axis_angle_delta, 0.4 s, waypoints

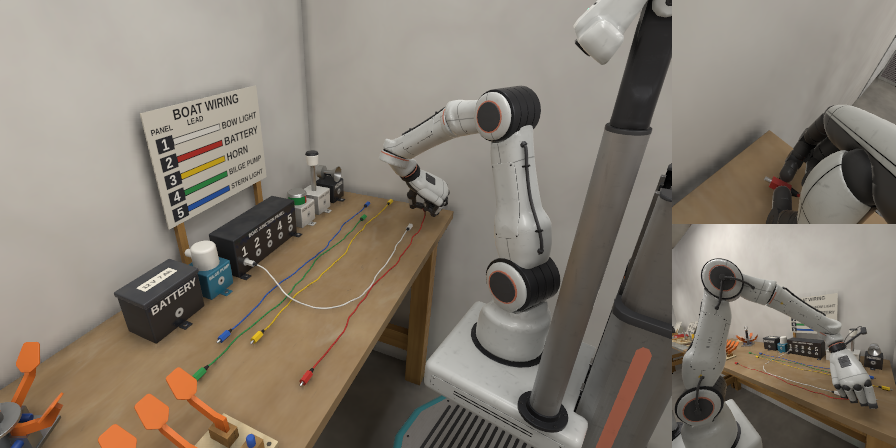R 481 -344 849, 29 -28 -91, -83 -55 -9, 0, tips 25 50 154, 26 79 156, 9 62 95, -14 59 84, -30 58 76. Base. Camera -109 814 1459, 58 -67 -46, -77 -64 -3

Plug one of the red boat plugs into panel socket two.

position: 6.0 3.8 4.8; rotation: 0.28 0.02 0.96 8.3; thumb: 0.1 0.7 -0.3; index: 0.1 -0.7 -0.3; middle: 0.0 0.1 -0.4; ring: -0.1 0.2 -0.4; little: 0.0 0.1 -0.3
